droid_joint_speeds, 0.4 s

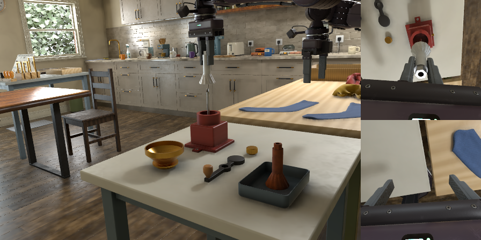R joints -5 -7 -1 107 -31 -104 30, 417 -154 996, 0 0 -100, 0 -100 0, 110. L joints 41 -6 -10 60 12 -101 81, 636 132 1071, 0 0 -100, 99 -16 0, 23. Torso joints 945. Base. Camera 21 873 1127, 69 -68 -24, -71 -70 -6

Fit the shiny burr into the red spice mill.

[0.01, 0.00, 0.00, -0.01, 0.00, 0.00, 0.00, 0.00, 0.01, -0.01, 0.01, -0.07, 0.00, 0.05, -0.01, 0.89, 0.000, 0.000, 0.000, 0.000]
